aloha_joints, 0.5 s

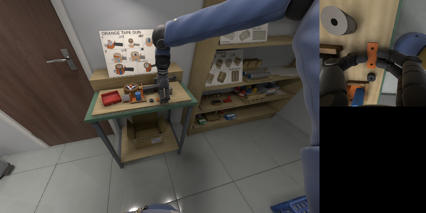R joints 121 19 -113 107 -70 24 -20, 705 8 25, 0 0 -100, -96 -29 0, 19, tips 0 -23 159, 15 18 160, -15 18 160. Torso joints 447. Base. Camera 140 0 451, 75 3 -66, 4 -100 0
[2.108, 0.323, -1.973, 1.865, -1.213, 0.422, -0.355, 0.12, 0.000, -0.023, 0.159, 0.015, 0.018, 0.160, -0.015, 0.018, 0.160, 0.447, 0.000, 0.000, 0.000]

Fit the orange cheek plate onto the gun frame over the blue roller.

[2.140, 0.308, -1.963, 1.850, -1.223, 0.461, -0.354, 0.02, 0.000, -0.017, 0.156, 0.015, 0.013, 0.159, -0.015, 0.013, 0.159, 0.448, 0.000, 0.000, 0.000]
